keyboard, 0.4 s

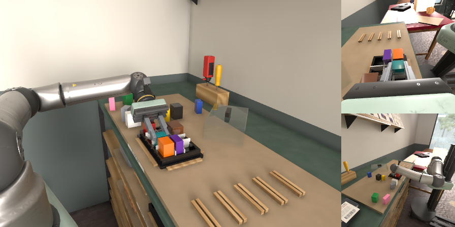R -28 324 600, 38 50 -78, -90 0 -43, 31. Base. Camera 401, 1 39 92, 100 -1 0

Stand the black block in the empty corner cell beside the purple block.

> a1 z15
